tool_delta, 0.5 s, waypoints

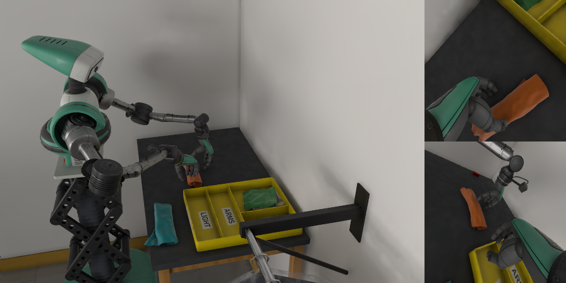R -138 938 1467, 4 100 9, 55 -10 83, 26, tips 15 26 124, 21 68 125, 4 67 125, -13 68 122, -28 69 109. L -95 1011 1694, -57 82 -10, -80 -58 -15, 66, tips 15 -6 124, 21 -88 125, 4 -88 125, -12 -88 122, -27 -90 109. Base. Camera 1069, -1 47 88, 100 3 0

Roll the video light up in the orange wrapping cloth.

R510521506502498511542t500479500i500521500m500522500r501521500l501519500 L462521469526499504501t500500500i500500500m500500500r500500500l500500500 B500500500
